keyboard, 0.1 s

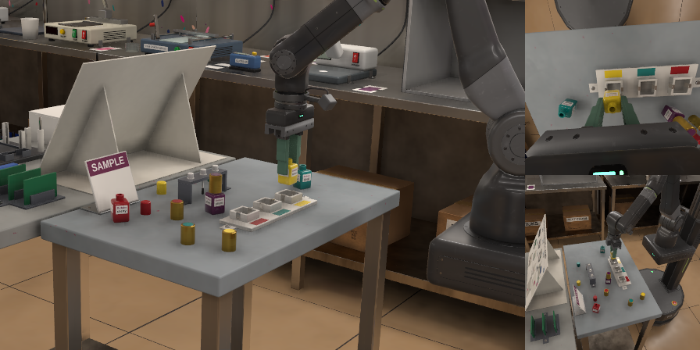R 69 454 1687, 1 100 1, -55 1 -84, 29. Base. Camera 1330, 1 27 96, 100 -4 0

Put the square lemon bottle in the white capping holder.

> f1 s1 x29
